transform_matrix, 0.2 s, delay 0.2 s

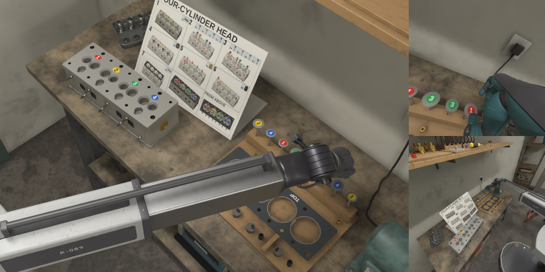R 894 -100 137, 0 21 -98, 100 0 0, 22, tips 16 19 106, 17 77 105, 6 36 87, -9 31 78, -18 32 70. Base. Camera 266 -555 1274, 29 51 -81, 87 -50 0
matrix: 0.003 1.000 0.000 0.894 0.978 -0.003 0.209 -0.100 0.209 0.000 -0.978 0.137; gripper: 0.022; thumb: 0.016 0.019 0.106; index: 0.017 0.077 0.105; middle: 0.006 0.036 0.087; ring: -0.009 0.031 0.078; little: -0.018 0.032 0.070
base: 0.000 0.000 0.000

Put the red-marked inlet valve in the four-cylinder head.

matrix: 0.004 1.000 0.003 0.894 0.978 -0.004 0.207 -0.100 0.207 0.002 -0.978 0.133; index: 0.016 0.076 0.105; ring: -0.009 0.031 0.077; little: -0.018 0.033 0.071
